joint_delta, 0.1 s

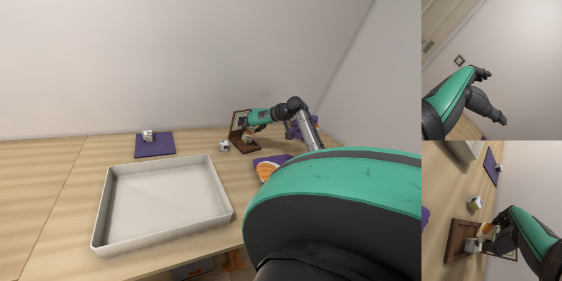R joints -9 48 58 89 76 -78 -86, 376 -674 912, 35 -42 -84, 78 63 1, 22, tips 15 22 125, 15 71 125, 6 45 62, -10 43 56, -22 42 51. L joints 58 50 -5 108 84 -46 76, 554 212 1337, 27 -96 3, -94 -27 -19, 96, tips 15 12 123, 21 -106 124, 4 -106 125, -13 -107 122, -28 -104 102. Torso joints 222. Base. Head -48 31. Camera 127 -67 1287, 49 -64 -59, -74 -66 11

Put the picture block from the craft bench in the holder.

R505475559398607454172485t501513498i501487497m500500500r500500500l500500500 L501500499499499500500500 B500500500
